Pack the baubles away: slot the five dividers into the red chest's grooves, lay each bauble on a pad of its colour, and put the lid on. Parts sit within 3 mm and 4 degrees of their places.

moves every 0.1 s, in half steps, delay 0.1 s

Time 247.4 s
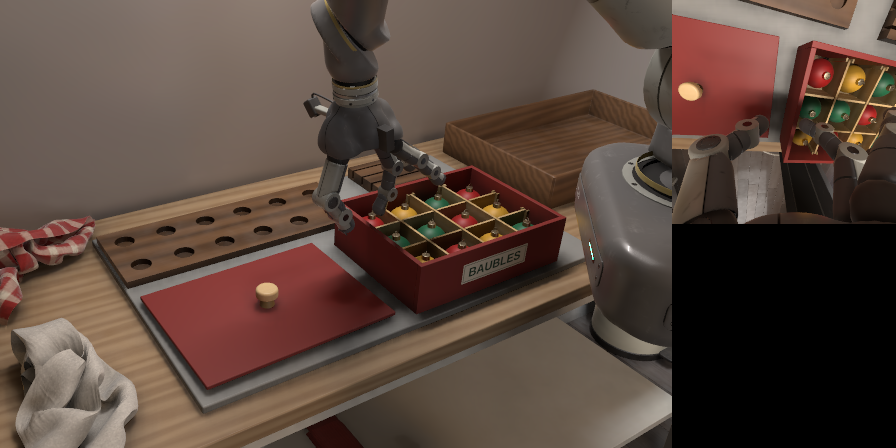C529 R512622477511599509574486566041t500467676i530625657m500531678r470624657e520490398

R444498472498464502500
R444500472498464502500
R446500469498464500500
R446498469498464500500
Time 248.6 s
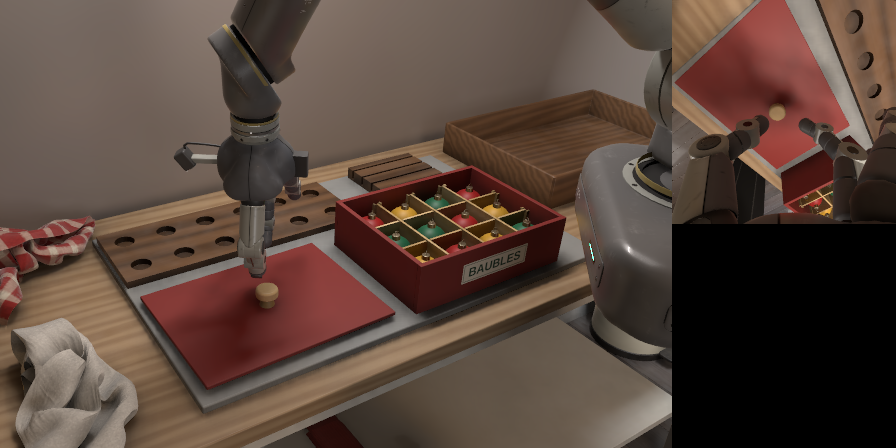C529 R478630459501599510507490599040t500467676i530625657m500531678r470624657e520492394

R498522498
R502510502
hold
hold
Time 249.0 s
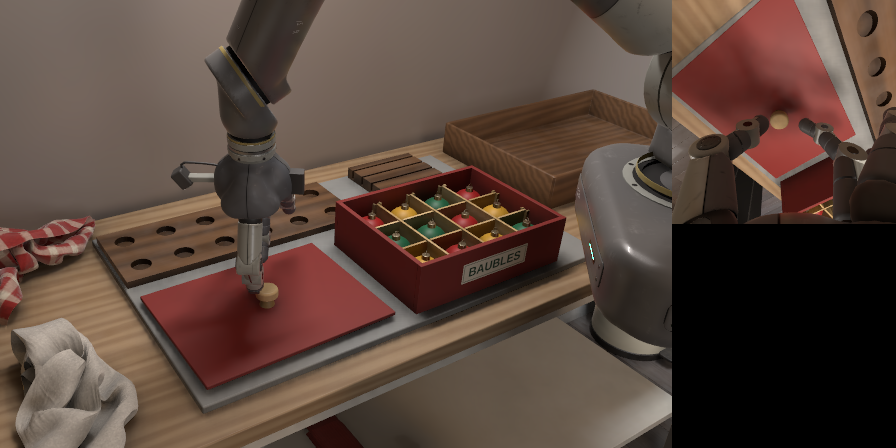C529 R477634459501599510505490599040t500467676i530625657m500531678r470624657e517495395

hold
R500484500t500505500m500495500
R502466502
R521450510500498500500m500495500
R542442521502494500500t500504500m500495500
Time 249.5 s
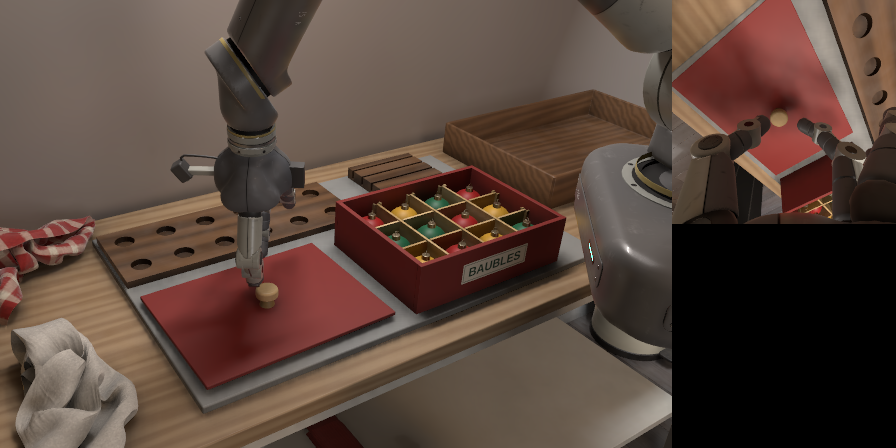C529 R477631459501599510506490599034t500470676i530625657m500528678r470624657e519493394

R566458536502492500500t500504500m500495500
R586482546502490500500t500504500m500495500
R594496552502490500500t500504500m500495500
R596500552502490500500t500504500m500495500
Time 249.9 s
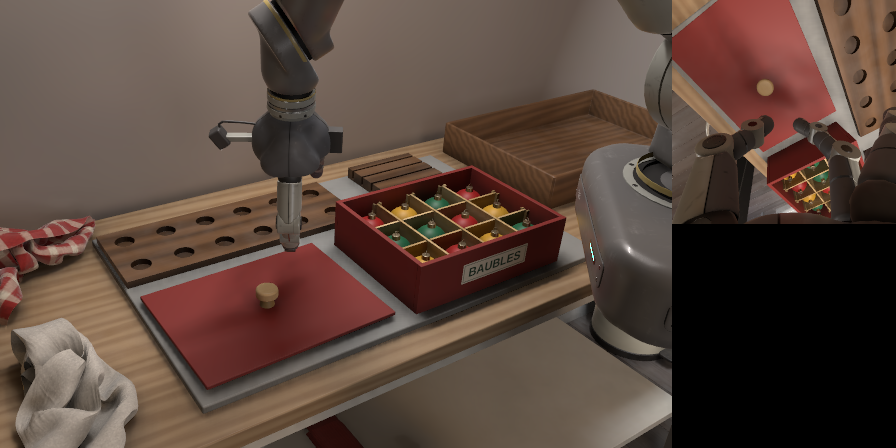C529 R491622466500599512499488599024t500475676i530625657m500522678r470624657e527482399

R596500550502488500500t500504500m500495500
R596500550504488499500t500504501m500494500
R591500549504490499500t500504501m500494500
R584500544502492500500t500504500m500494500
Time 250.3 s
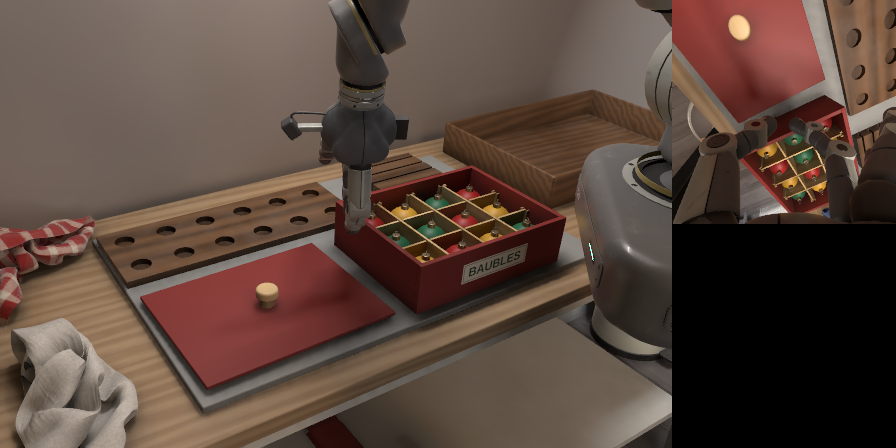C529 R512622477498599514491486599014t500479676i530625657m500516678r470624657e535474413

R570502537502494500500t500506500m500494500
R554504529502494500500t500506500m500494500
R535506517t500505500
R521506510502498498500t500506500
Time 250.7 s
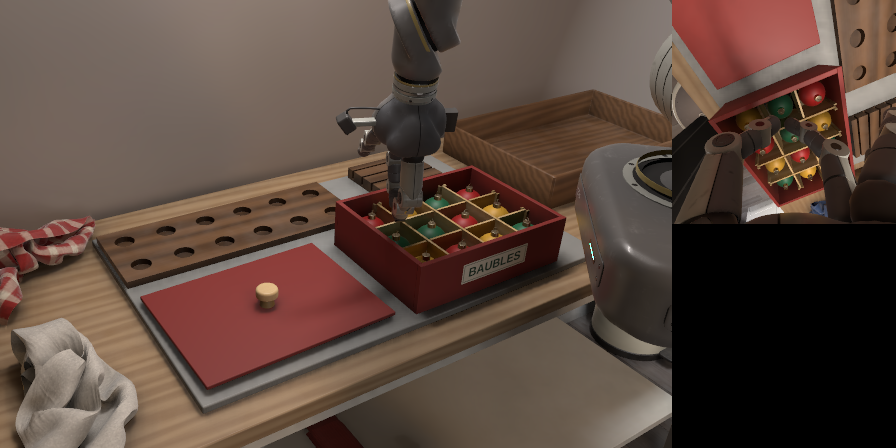C529 R528622486497599515485485598002t500484676i530625657m500509678r470624657e543470425

Rt500503499
R500500502500500500500t500504498i500497502m500494497r500497503
R500500500i500494505r500495504
Rt500503499i500493506r500494505
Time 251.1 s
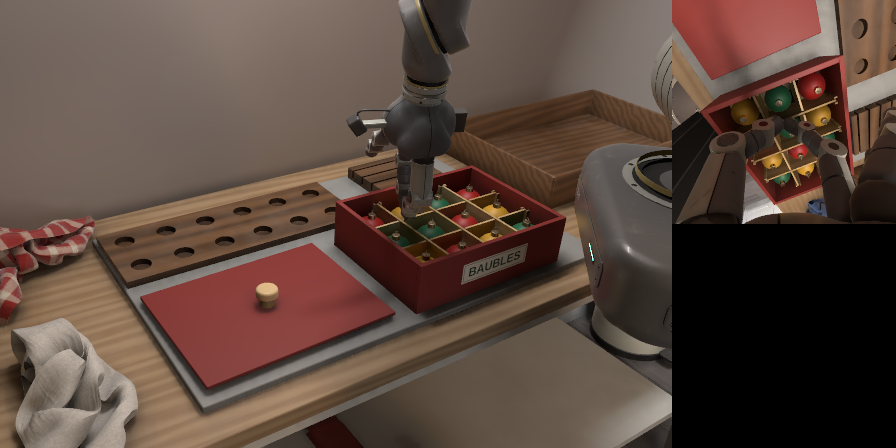C529 R531623487497599515484485597000t500488676i530624657m500508679r470624657e544470427

R498502498i500494505m500495498r500493506e492504494
R491506490i500492506r500494504
R485514481r500494505
R486526483i500495504r500494504
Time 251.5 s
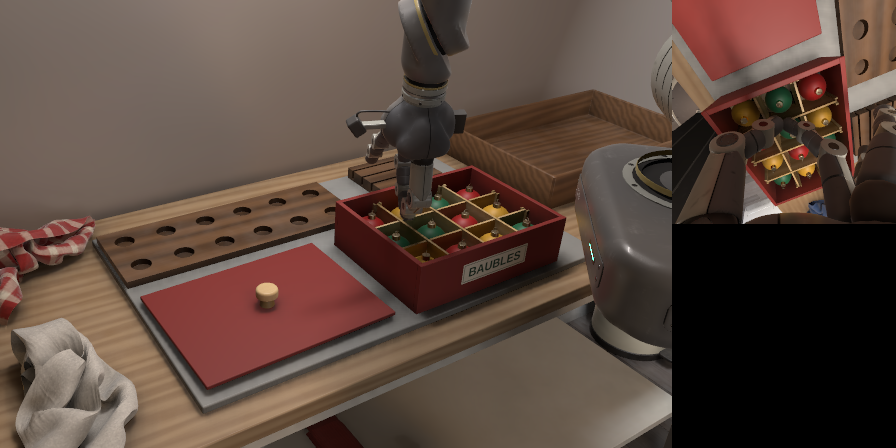C529 R530624486497599515484485597000t500488676i530616664m500507678r470617663e542470426

R491534490i500497502
R497530497
R500520498t500502499
R500512498
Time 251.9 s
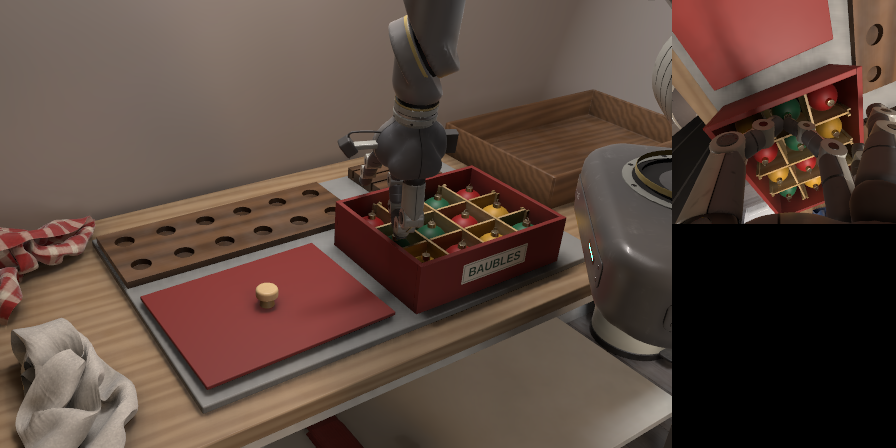C529 R528630484498599515484485597000t500488676i530611668m500507678r470611667e539473430

R500508500m500496498
hold
R500502500
hold
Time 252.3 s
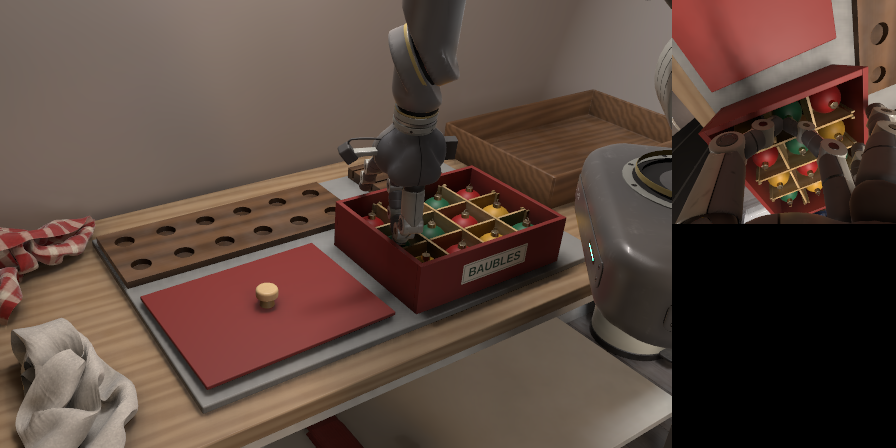C529 R528632484497599515484485597000t500487676i530610668m500507678r470611668e539474432

hold
Rt500502499
Rm500497499
R500502502
Rt500501499
